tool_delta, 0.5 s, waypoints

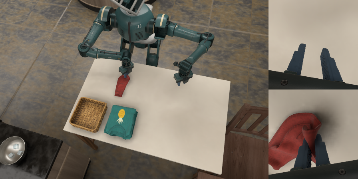R -176 1370 835, -13 98 -14, 70 19 69, 9. L 221 1254 688, 0 100 0, 95 0 32, 30. Base. Camera 1407, -7 88 46, 100 8 0

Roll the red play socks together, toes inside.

R512507471460500487499 L500500500 B500500500
